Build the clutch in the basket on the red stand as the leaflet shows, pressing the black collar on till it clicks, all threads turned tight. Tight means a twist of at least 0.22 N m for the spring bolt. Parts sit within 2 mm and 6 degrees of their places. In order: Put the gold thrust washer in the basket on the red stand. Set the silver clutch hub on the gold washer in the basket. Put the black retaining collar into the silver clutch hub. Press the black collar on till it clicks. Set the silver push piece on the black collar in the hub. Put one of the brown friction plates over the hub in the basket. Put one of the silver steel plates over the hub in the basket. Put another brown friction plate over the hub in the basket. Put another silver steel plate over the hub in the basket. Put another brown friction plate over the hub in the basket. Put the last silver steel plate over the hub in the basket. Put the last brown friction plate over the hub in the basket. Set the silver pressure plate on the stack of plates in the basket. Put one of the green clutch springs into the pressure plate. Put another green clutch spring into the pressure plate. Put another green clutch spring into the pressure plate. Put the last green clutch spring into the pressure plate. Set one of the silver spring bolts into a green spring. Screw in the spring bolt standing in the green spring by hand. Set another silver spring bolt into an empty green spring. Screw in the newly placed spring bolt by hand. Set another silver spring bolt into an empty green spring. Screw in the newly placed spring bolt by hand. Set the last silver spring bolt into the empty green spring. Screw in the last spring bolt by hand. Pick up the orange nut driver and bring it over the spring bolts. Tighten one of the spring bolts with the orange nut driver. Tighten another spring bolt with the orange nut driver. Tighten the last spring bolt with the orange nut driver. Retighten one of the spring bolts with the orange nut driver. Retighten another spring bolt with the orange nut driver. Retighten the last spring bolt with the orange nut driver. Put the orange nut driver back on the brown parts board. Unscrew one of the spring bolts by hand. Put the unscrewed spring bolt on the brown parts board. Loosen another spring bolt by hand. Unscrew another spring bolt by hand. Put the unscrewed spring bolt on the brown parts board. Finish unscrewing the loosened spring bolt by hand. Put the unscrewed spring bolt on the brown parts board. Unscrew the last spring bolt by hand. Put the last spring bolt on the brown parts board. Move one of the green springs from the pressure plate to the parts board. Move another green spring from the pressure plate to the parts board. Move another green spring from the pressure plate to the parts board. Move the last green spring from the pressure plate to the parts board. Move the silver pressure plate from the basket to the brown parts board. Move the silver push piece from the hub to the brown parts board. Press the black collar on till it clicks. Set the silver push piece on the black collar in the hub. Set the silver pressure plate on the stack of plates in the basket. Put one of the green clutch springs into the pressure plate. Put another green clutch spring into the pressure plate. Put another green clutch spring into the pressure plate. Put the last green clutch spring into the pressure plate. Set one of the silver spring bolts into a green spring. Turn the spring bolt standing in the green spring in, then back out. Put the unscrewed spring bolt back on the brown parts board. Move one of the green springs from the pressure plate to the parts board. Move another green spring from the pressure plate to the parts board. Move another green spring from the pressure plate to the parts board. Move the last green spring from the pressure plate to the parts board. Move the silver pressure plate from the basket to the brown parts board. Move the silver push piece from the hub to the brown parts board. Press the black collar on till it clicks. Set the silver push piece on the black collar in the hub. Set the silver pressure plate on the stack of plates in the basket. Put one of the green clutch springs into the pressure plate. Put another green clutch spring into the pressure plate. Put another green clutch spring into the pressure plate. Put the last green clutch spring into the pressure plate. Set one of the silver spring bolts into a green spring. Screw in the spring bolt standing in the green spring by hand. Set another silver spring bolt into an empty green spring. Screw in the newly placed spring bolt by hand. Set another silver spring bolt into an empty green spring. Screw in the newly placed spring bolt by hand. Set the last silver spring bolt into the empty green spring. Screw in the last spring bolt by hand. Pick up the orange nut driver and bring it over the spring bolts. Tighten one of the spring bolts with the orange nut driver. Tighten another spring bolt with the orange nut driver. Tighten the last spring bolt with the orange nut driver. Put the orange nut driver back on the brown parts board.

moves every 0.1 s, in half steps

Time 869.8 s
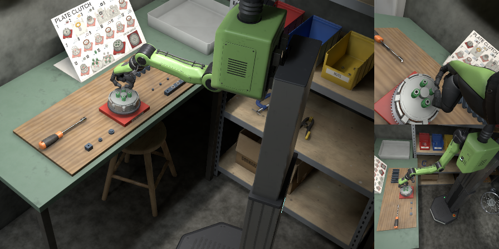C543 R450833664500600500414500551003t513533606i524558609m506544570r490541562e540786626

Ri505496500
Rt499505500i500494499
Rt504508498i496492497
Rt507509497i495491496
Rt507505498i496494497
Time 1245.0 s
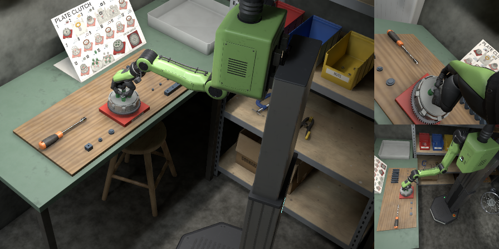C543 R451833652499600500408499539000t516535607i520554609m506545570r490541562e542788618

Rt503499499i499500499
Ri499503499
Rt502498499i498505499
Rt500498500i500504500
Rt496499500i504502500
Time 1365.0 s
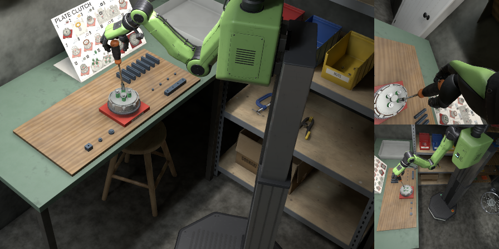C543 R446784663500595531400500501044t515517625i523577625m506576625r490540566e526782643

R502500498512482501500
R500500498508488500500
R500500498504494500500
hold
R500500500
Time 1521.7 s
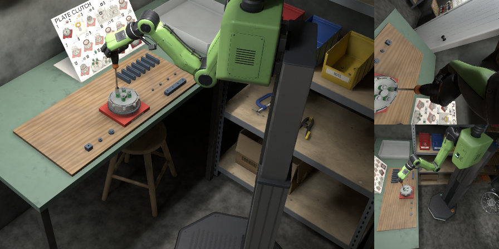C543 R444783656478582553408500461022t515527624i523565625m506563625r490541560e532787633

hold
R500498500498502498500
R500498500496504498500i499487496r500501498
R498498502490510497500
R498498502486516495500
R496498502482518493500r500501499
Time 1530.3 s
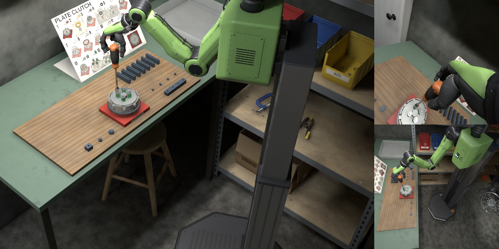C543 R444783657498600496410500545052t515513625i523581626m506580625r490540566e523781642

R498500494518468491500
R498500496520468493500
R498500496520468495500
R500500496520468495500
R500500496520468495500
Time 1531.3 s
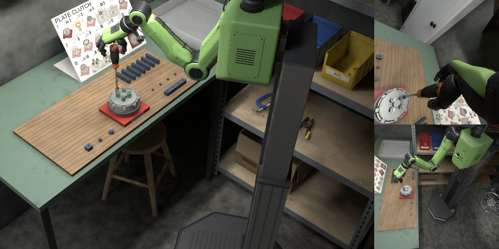C543 R444783656497595532401500489052t515513625i523581626m506580625r490540566e523782637

R504502496524470505500
R504502496524470505500
R504502496524474505500
R504502496522476507500
R504502496518480507500
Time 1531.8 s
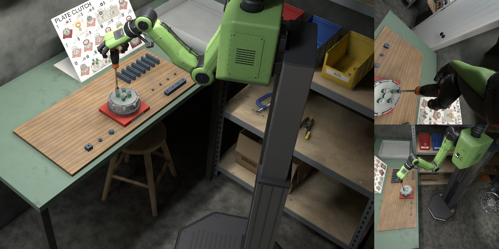C543 R444783656482585549406500466052t515513625i523581626m506580625r490540566e529785634

R502502498514486505500
R500502500508492504500
R500500500
hold
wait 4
Rt500505500i500495500m500495500
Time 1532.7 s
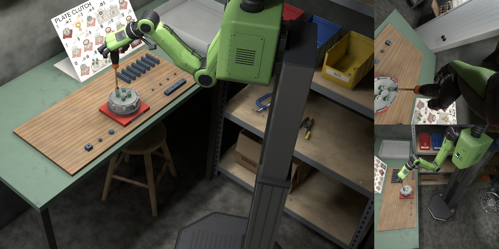C543 R444783656478582552408500461052t515513625i523581626m506580625r490540566e532786633

hold
Rt500505500i500495500m500495500
Rt500505500i500495500m500495500
Rt500504500i500494500m500495500
Rt500505500i500494500m500495500
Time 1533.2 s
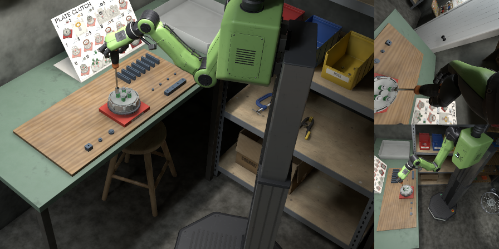C543 R444783656478582552408500461036t515521625i523571626m506572625r490540566e532786633

Rt500505500i500494500m500495500
Rt500505500i500494500m500495500
Rt500506500i500494500m500495500
Rt500501499i500499499m500495500
Rt501508498i500495499m500498499
Rt502521494i499489497m500493497r500500498
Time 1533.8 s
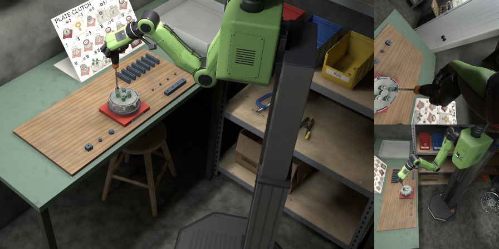C543 R444783656478582552408500461028t515523625i524567626m506566626r490540566e532786633

Rt503532489i498484495m500488494r500500497
Rt502526492i498486496m500490496
Rr500500497
Rr500500497
R500500500
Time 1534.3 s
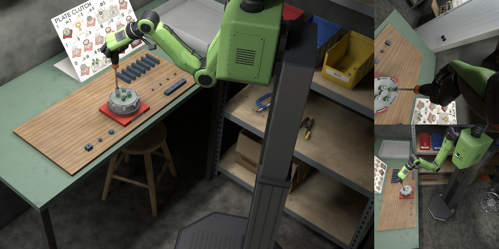C543 R444783656478582552408500461025t515526624i524566626m506565625r490540561e532786633

Rr500500497
hold
hold
Rr500501498
R500500502
hold
Rt503525492r500501499
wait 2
R500500502498504498500
R500500502494506496500
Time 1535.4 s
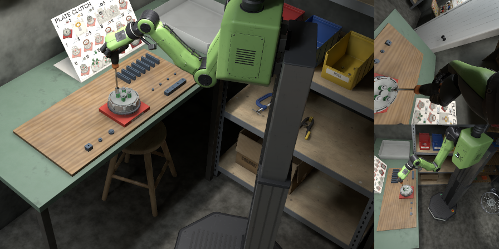C543 R444783656479583552407500462025t515526624i524566626m506565625r490542556e532786633

R498498502488512495500
R496498502484518493500
R496498504480520493500
R498498502480522495500
R498498502480522497500
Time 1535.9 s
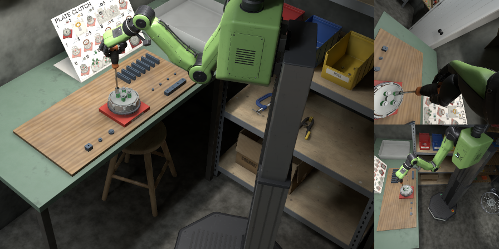C543 R444783656490590542403500476025t515526624i524566626m506565624r490542556e527784635

R498498502482524497500
R498498502482524497500
R498498502482524497500
R498498502482524499500
R498498500482524499500
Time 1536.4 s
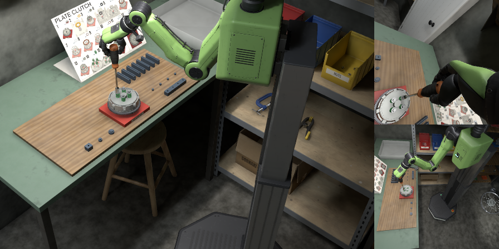C543 R444783657499596528400500497025t514526624i524566626m506565624r490542556e523782638

R500498500482524501500
R500498502482524501500
R500498502484526501500
R498498500484526503500
R498498500484526503500
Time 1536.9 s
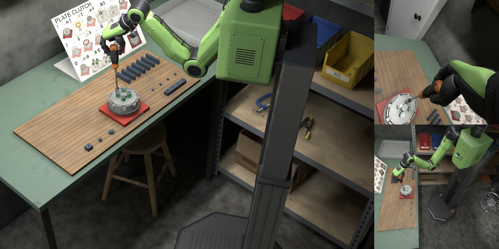C543 R444783657502599513402500519024t514526624i524566626m506565624r490542556e522781640

R500498500484526505500t505525492i498485495r499501499
R500500500484526505500
R500500500484524505500
R500498500484524507500
R502498500484526507500i497485495m499492498
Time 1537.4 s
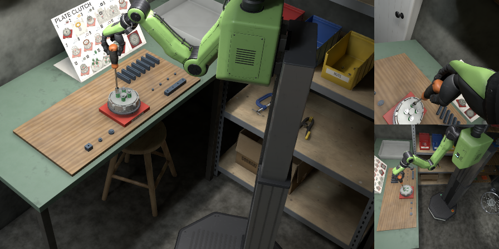C543 R444783657500600498409500541024t515526624i525566626m506564624r489543555e523781642

R502500500484526509500t505525492
R502500500484524509500t505526491m499491497
R502500500487524511500t505525492m500492498
R502500500485524511500
R502500500485524511500
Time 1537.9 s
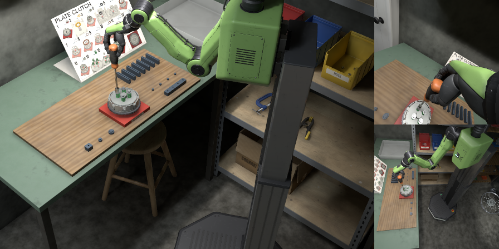C543 R444783657490599487420500560024t515526624i524566626m506564624r489543555e526782643

R500500500485524513500
R502500500485524513500
R504500500485522515500
R502500500487522517500
R502500498487520517500
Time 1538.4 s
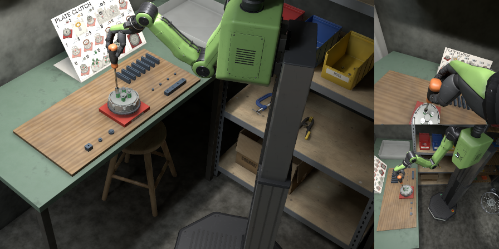C543 R444783658475594478434500575024t515526624i524566626m506564624r489543555e531784644

R502500498489514513500
R502500498492510508500
hold
R498500496498502502500
Rt505526491i497483494
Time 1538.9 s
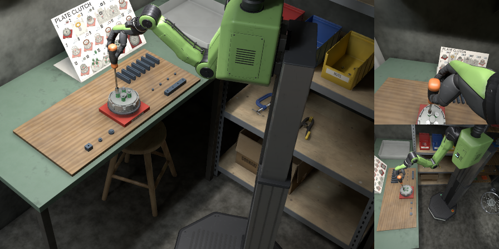C543 R444783658467591475440500580024t515526624i524566626m506564624r489543555e534785644

Rt505525493i497484495m500493498
R500498498
hold
hold
Rt502512497i499491498m500496499
Rt500500499i500499500m500499500
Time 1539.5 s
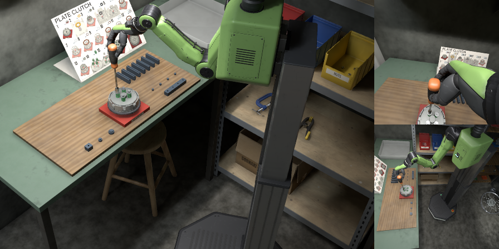C543 R445783658467591475440500580024t516526625i524567626m505565624r489543555e534785644

Rt500498500i500501500m500501500
Rt500498500i500503500m500503500
Rt500497500i500504500m500505500
Rt500494499i500508499m500509500r500499503
Rt500489500i499512499m500513501r500499505
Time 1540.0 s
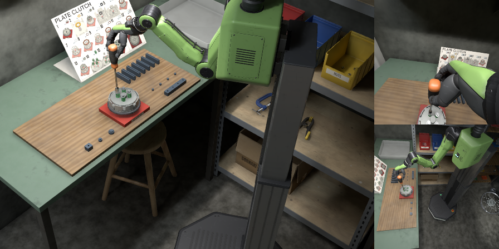C543 R444783657466591475440500580035t515521624i524572626m505570625r489543556e534785644

Ri499509499m501510501r501499505
Rt500495500r501499505
Rm501502500r500499505
Rr500499504
Rr500499503
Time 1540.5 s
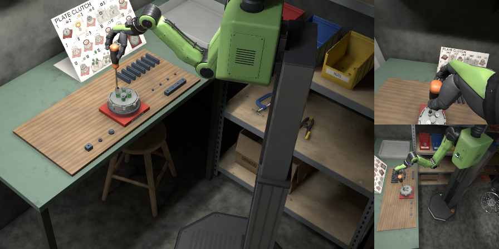C543 R444783657467591475440500580052t515513624i523581625m507580625r490541564e534785644

R500500500502498498500
R500500498504496496500
R498500498508490492500
R496498498511484487500
R494498498515478483500
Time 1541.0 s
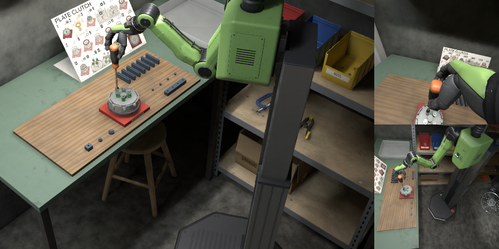C543 R444783657473594477435500576053t515513624i523581625m507580625r490540566e531784643

R496498496517474483500
R496498496517470483500
R496498496519470485500
R496498498519470487500
R498500496517470487500
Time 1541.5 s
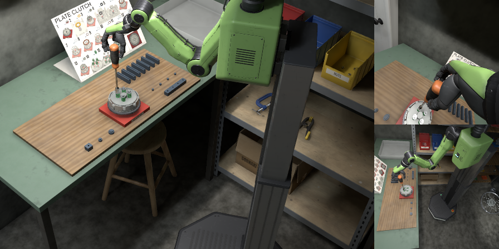C543 R444783657491599488418500557053t515513624i523581625m507580625r490540566e525782643

R498498496517468489500
R498500496519468489500
R498500496520468491500
R500500496520468493500
R500500496520468495500
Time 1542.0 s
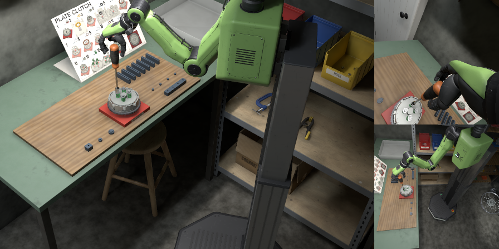C543 R444783657502600505405500531053t515513624i523581625m507580625r490540566e522781641

R500500494520468495500
R500500494520468497500
R500500494520470497500
R502500496520470499500
R502500496522468499500
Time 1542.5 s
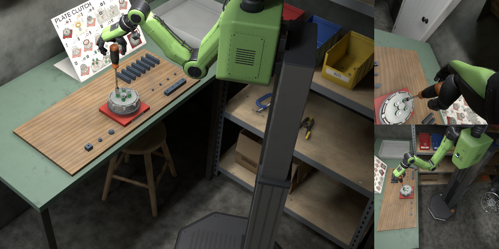C543 R444783657501597523400500504053t515513624i523581625m507580625r490540566e523782639

R502502496522468501500
R502502496522470503500
R504502496522470503500
R504502496524472505500
R504502496524474507500
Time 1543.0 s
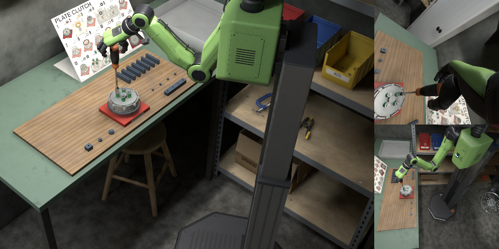C543 R444783656490590542403500477053t515513624i523581625m507580625r490540566e527784635

R502502496522476507500
R502502496520480507500
R502500498514486505500
R502502498508492504500
hold
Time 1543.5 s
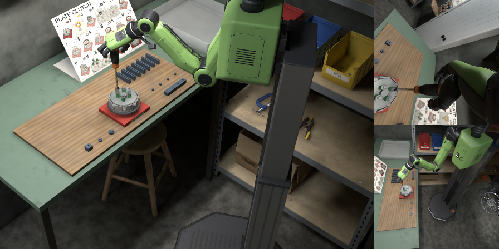C543 R444783656478582552408500462053t515513624i523581625m507580625r490540566e532786633

R500500500
hold
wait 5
Rt500505500i500495500m500495500
hold
Rt500505500i500495500m500495500
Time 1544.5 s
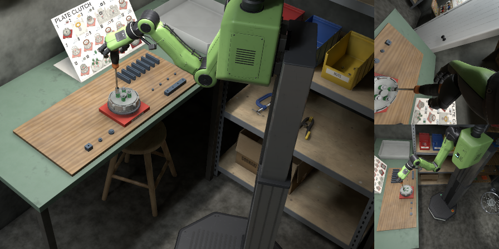C543 R444783656478582553408500462044t515517624i523577625m507576625r490540566e532786633

Rt500504500i500495500m500495500
Rt500504500i500495500m500495500
Rt500504500i500495500m500495500
Rt500504500i500495500m500495500
Rt500504500i500495500m500495500
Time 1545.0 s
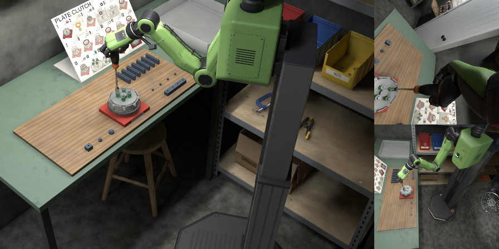C543 R444783656478582553408500462031t515522624i523569625m507568625r490540566e532786633

Rt500504500i500495500m500495500
Rt500504500i500495500m500495500
Rt500499500i500495500m500499500
Rt500506499i500498500m500497499
Rt502520494i499493497m499491496r500500498
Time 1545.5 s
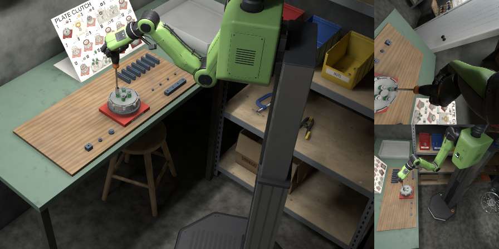C543 R444783656478582553408500462026t515524624i524565626m507565626r490540566e532786633

Rt503533489i498487495m499486494r500500497
Rt503533487i498484494m499484493
Rt503532488i498483494m499484493r500500497
Rr500500497
Rm500484493
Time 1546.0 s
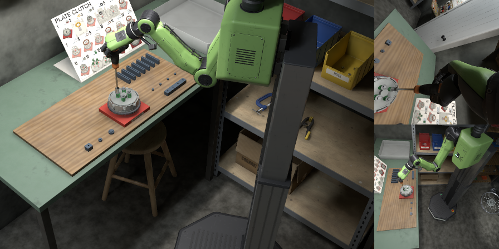C543 R444783656478582552408500462022t515527624i524565625m505564625r490540561e532786633

Rr500500497
R500500500498502498500
R500500500496504498500
R498500502490510497500r500501498
R498498502486516495500
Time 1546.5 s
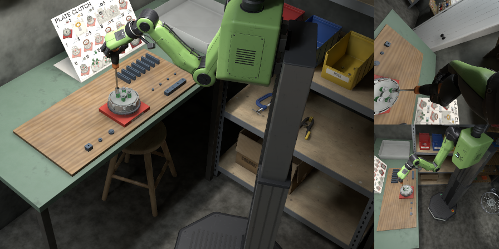C543 R444783656482585549406500466022t515527624i524565625m507564625r490541558e531786633

R496498504482518493500
R496498504482520493500r500501499
R496498502480522495500
R498498502480524497500
R498498502480524497500r500501499
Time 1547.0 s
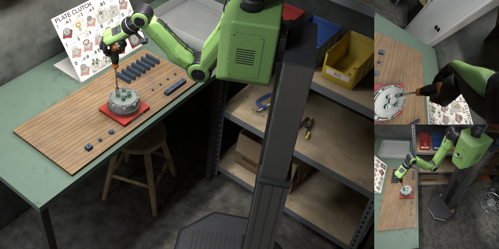C543 R444783657494593536401500485022t515527624i524564625m507564625r490542556e525784636

R498498502482524497500
R498498500482524497500
R498498500482524499500
R498498500482524501500
R500498500482524501500t504533487
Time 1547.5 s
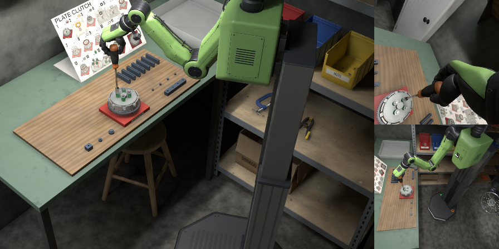C543 R444783657501598522400500506022t515527624i524564625m507563624r490543556e523782639

R500498500482524501500
R498498500482526503500
R498500500482526503500
R500500500484524503500
R500500500484524505500
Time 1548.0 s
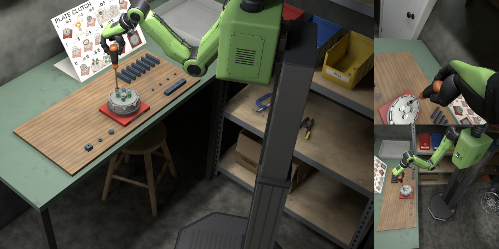C543 R444783657502600507404500528022t515527624i524564625m507563624r490543556e522781641

R500500500484526505500t505533487m499486495
R500500500484526507500
R500500500484526507500
R500500498484524507500
R502500498484524507500
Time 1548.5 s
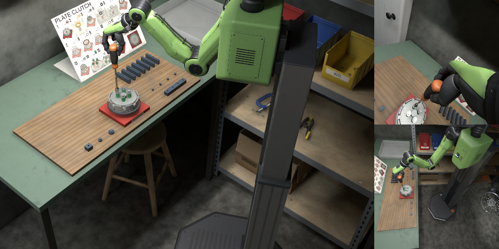C543 R444783658496600494413500549022t515527624i524564625m507563624r490543556e523781642

R502500498484524509500
R502500498485526511500
R502500498485524511500
R502500498485524511500
R500500498485524513500
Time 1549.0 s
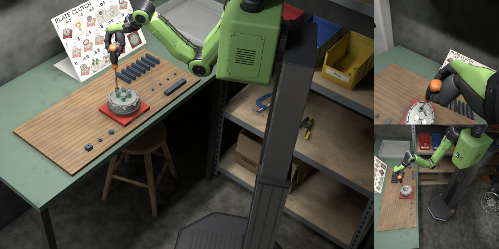C543 R444783658485597483425500567022t514527624i524564625m507563624r490543556e527783643

R500500498485524515500
R502502498485522515500t507533487i497483494
R502502498487520515500
R502502496487518515500
R502500496491514511500
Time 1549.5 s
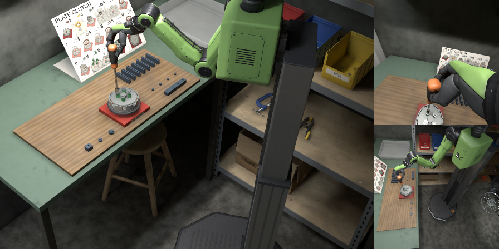C543 R445783658469592476439500579022t515527624i525564625m507563624r490543556e533785644

R500500496494508506500
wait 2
R500500496
hold
Rt503517495i498491497m499493498
Rt500499500i500499500m500499500
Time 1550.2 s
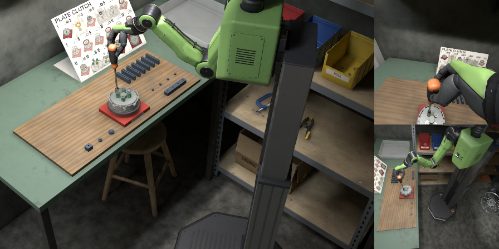C543 R445783658467591476440500580022t515527624i525565625m506563624r490543556e534785644

Rt500499500i500502500m500501500
Rt500498500i500503500m501503500
Rt500497500i500504500m500505500
Rt500493500i500507500m500509501r500499502
Rt501488500i499513500m500514501r500498506
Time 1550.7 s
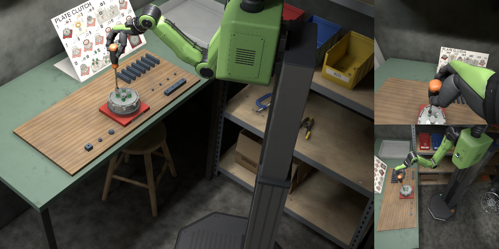C543 R444783658467591475440500580036t514520624i525572626m506571625r490542557e534785644

Rr500498508
Rt500495500m500507500r500498506
Ri500502500r500499504
Rr500500503
hold
R500500498500498500500
